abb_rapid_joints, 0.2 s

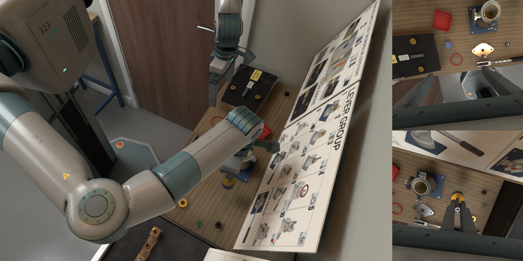R joints 80 28 -86 87 -99 89 -116, 668 -147 173, 0 0 -100, -10 -100 0, 12. L joints 112 28 -128 110 100 -59 61, 564 149 207, 0 0 -100, -20 -98 0, 128. Torso joints 836. Base. Camera 661 -497 903, -16 54 -83, 96 29 0
T_ROB_R: MoveAbsJ [80.0,28.5,-85.7,86.6,-98.8,88.8,-116.5], vmax, fine, tool0;
T_ROB_R: g_MoveTo 12.3;
T_ROB_L: MoveAbsJ [111.7,28.0,-127.7,110.0,100.5,-58.9,61.0], vmax, fine, tool0;
T_ROB_L: g_MoveTo 128.0;
Set_torso [835.9];
Set_base [0.0,0.0,0.0];

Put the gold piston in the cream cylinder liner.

T_ROB_R: MoveAbsJ [82.3,20.6,-85.3,80.8,-97.4,90.6,-119.0], vmax, fine, tool0;
T_ROB_R: g_MoveTo 0.0;
T_ROB_L: MoveAbsJ [111.7,28.0,-127.7,110.0,100.4,-58.9,61.0], vmax, fine, tool0;
